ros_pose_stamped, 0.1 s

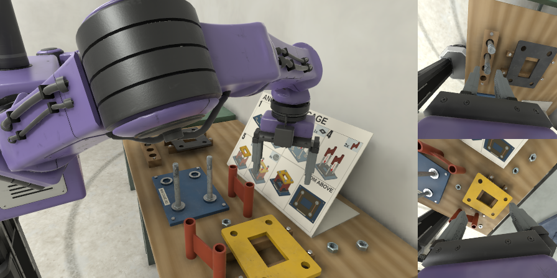R 499 -315 231, 0 0 -100, 64 -77 0, 94. L 382 346 170, 0 0 -100, 100 -10 0, 34. Base. Camera 145 -677 538, 41 80 -43, 89 -46 -1
right_pose: {position: {x: 0.4993, y: -0.3152, z: 0.2312}, orientation: {x: -0.940, y: -0.340, z: 0.000, w: 0.001}}
right_gripper: {position: 0.0940}
left_pose: {position: {x: 0.3819, y: 0.3458, z: 0.1698}, orientation: {x: -0.740, y: -0.673, z: 0.000, w: 0.002}}
left_gripper: {position: 0.0343}
base: {forward: 0.0000, left: 0.0000, turn_left: 0.000}

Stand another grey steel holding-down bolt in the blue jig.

right_pose: {position: {x: 0.4995, y: -0.3150, z: 0.2312}, orientation: {x: -0.940, y: -0.340, z: 0.000, w: 0.001}}
left_pose: {position: {x: 0.3820, y: 0.3458, z: 0.1341}, orientation: {x: -0.740, y: -0.672, z: -0.001, w: 0.001}}
